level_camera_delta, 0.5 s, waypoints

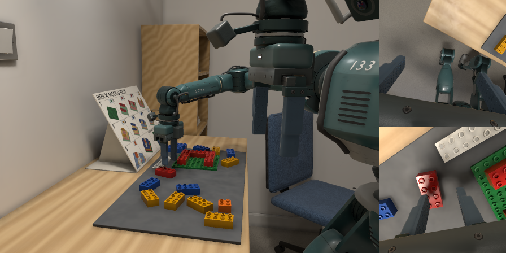R -63 310 968, 1 100 1, 48 -1 88, 42. L 117 96 417, 0 100 0, -8 0 100, 110. Base. Camera 368, 0 20 98, 100 -2 0

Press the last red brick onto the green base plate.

R489507482500504500500 L500500500 B500500500
